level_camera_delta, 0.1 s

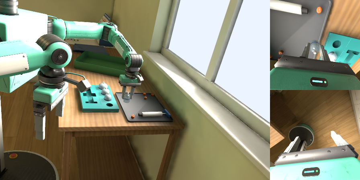R -169 391 555, 0 100 0, -11 0 -99, 110. L 59 561 1143, 0 100 1, -94 1 -33, 34. Base. Camera 633, 7 41 91, 98 -18 0

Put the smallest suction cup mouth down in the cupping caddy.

R500500500500500500500 L452500478499500501497 B500500500
